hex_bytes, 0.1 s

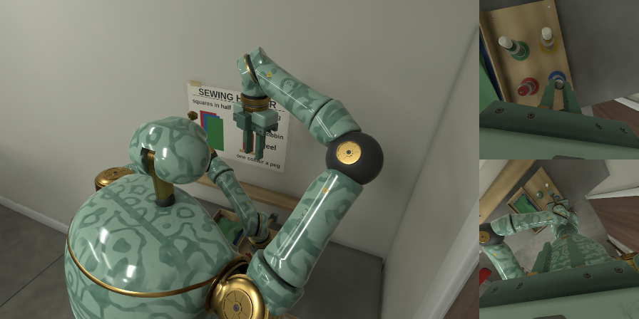R 38 395 665, 0 100 0, 63 0 -77, 30. L 104 846 713, 26 94 22, 63 1 -78, 17. Base. Camera 1749, 0 53 85, 100 -1 0

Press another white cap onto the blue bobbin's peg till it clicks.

800800800800800800B9A7FE7FF80C800800800E93800800800
